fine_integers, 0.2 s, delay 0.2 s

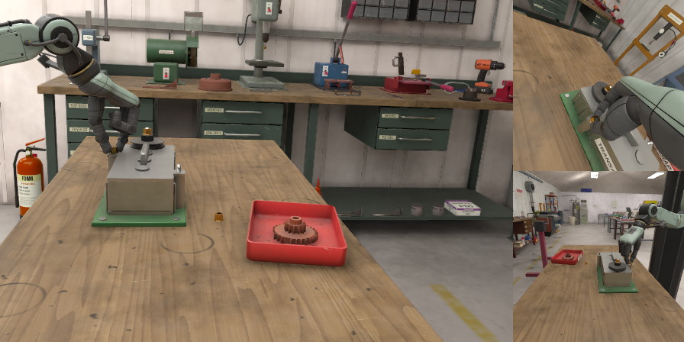R 406 -294 103, 0 0 -100, 78 -62 0, 2, tips 18 41 148, 21 71 150, 8 53 77, -13 49 70. Base. Camera -639 -775 364, 95 15 -26, 17 -98 6
40617,-29444,10294,-28279,-13614,14,173,1847,4123,14836,2128,7114,14993,829,5297,7735,-1334,4950,6974,0,0,0

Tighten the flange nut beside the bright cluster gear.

40722,-29395,10386,-30547,-7451,41,0,2093,5280,14520,2287,5922,14603,825,5372,7594,-1337,5202,6762,15,2,1
